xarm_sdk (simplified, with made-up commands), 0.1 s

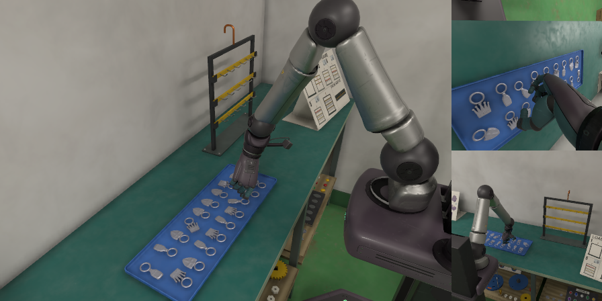R 490 -27 839, 50 -29 -81, -36 79 -50, 23, tips 17 20 106, 17 73 107, 6 44 74, -10 40 66, -22 39 60. Base. Camera 148 719 1496, 40 -74 -54, -89 -46 -1
arm.set_servo_cartesian([490.4, -26.9, 839.1, -148.4, 17.2, -145.4])
arm.set_gripper_position(207)
arm.move_thumb(16.7, 20.1, 106.1)
arm.move_index(16.5, 73.2, 107.3)
arm.move_middle(6.2, 43.7, 74.3)
arm.move_ring(-9.8, 40.0, 66.0)
arm.move_little(-21.5, 39.0, 59.6)
base.move(0.0, 0.0, 0.0)

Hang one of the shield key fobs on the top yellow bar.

arm.set_servo_cartesian([521.3, -81.2, 838.1, -156.7, 9.5, -135.6])
arm.set_gripper_position(208)
arm.move_thumb(16.3, 19.9, 106.2)
arm.move_index(16.5, 72.8, 107.3)
arm.move_middle(6.3, 43.8, 74.7)
arm.move_ring(-9.9, 40.4, 66.1)
arm.move_little(-20.9, 39.1, 59.6)
base.move(-0.2, 0.2, 0.0)
